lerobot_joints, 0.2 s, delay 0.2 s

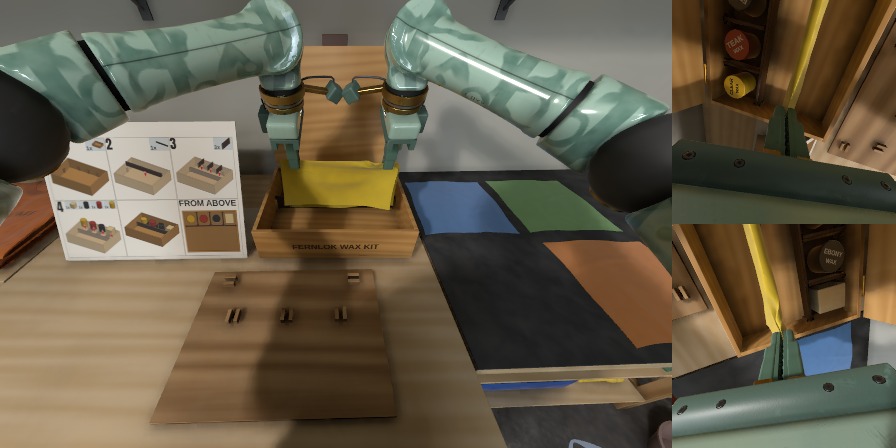R joints 114 16 -79 66 122 -119 -2, 665 -107 205, 25 -1 -97, 97 1 25, 2. L joints 123 13 -97 63 129 -106 -7, 666 87 205, 24 1 -97, -97 -1 -24, 2. Torso joints 199. Base. Head 0 42. Camera 214 0 438, 74 0 -67, 0 -100 0
{"right_j1.pos": 114.1, "right_j2.pos": 16.4, "right_j3.pos": -79.5, "right_j4.pos": 65.9, "right_j5.pos": 121.8, "right_j6.pos": -119.0, "right_j7.pos": -1.5, "right_grip.pos": 2, "left_j1.pos": 123.2, "left_j2.pos": 12.9, "left_j3.pos": -96.8, "left_j4.pos": 62.7, "left_j5.pos": 129.2, "left_j6.pos": -105.6, "left_j7.pos": -6.8, "left_grip.pos": 2, "t1.pos": 198.8, "forward.pos": 0.0, "left.pos": 0.0, "turn_left.pos": 0.0, "pan.pos": 0.1, "tilt.pos": 41.9}

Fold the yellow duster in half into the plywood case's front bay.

{"right_j1.pos": 110.8, "right_j2.pos": 12.4, "right_j3.pos": -77.0, "right_j4.pos": 56.5, "right_j5.pos": 111.1, "right_j6.pos": -112.0, "right_j7.pos": -11.4, "right_grip.pos": 3, "left_j1.pos": 119.2, "left_j2.pos": 9.4, "left_j3.pos": -95.3, "left_j4.pos": 53.8, "left_j5.pos": 120.6, "left_j6.pos": -100.2, "left_j7.pos": -14.5, "left_grip.pos": 0, "t1.pos": 198.9, "forward.pos": 0.0, "left.pos": 0.1, "turn_left.pos": 0.0, "pan.pos": 0.1, "tilt.pos": 41.9}
